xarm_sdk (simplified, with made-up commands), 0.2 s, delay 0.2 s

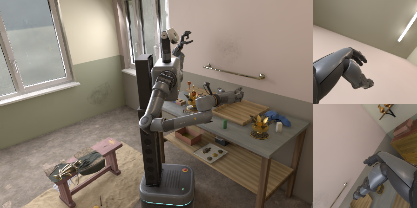R 440 -344 456, 20 98 -6, 98 -20 -2, 96, tips 17 -10 123, 28 100 125, 6 105 125, -18 104 121. L 179 701 588, 94 -22 27, 26 -4 -96, 59, tips 17 -9 124, 27 -84 125, 6 -85 125, -13 -40 66. Base. Camera 294 -1582 933, -19 89 -41, 98 18 -7
right.set_servo_cartesian([440.0, -343.5, 455.8, -165.9, -86.4, 64.4])
right.set_gripper_position(850)
right.move_thumb(16.7, -10.4, 122.6)
right.move_index(28.4, 99.7, 125.5)
right.move_middle(5.6, 104.7, 124.9)
right.move_ring(-17.7, 104.3, 121.1)
left.set_servo_cartesian([178.7, 700.8, 588.4, -74.6, 1.0, -103.2])
left.set_gripper_position(521)
left.move_thumb(17.0, -9.2, 123.7)
left.move_index(27.0, -84.2, 124.6)
left.move_middle(5.6, -84.9, 125.0)
left.move_ring(-13.1, -39.8, 66.5)
base.move(0.0, 0.0, 0.0)

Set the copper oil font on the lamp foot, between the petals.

right.set_servo_cartesian([440.1, -343.5, 456.0, -166.1, -86.4, 64.6])
right.move_thumb(16.9, -11.1, 122.1)
right.move_index(28.7, 104.1, 123.8)
right.move_ring(-18.0, 104.8, 121.1)
left.set_servo_cartesian([212.2, 731.6, 489.9, -99.3, -7.5, -93.2])
left.set_gripper_position(522)
left.move_thumb(17.0, -9.1, 123.7)
left.move_index(26.6, -84.0, 124.5)
left.move_middle(5.6, -85.1, 125.0)
left.move_ring(-13.3, -39.8, 66.6)
